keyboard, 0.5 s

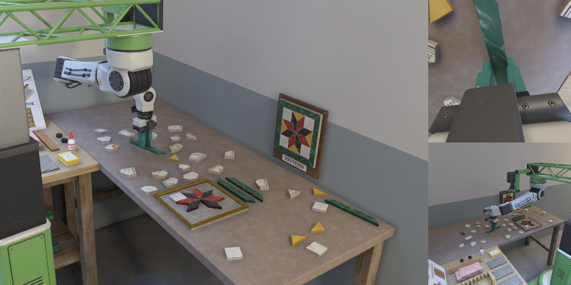R -260 825 1870, 0 100 1, -63 1 -78, 26. Base. Camera 897, 2 40 92, 100 -5 0

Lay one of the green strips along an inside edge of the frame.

> d49 r1 s75 q19 x26
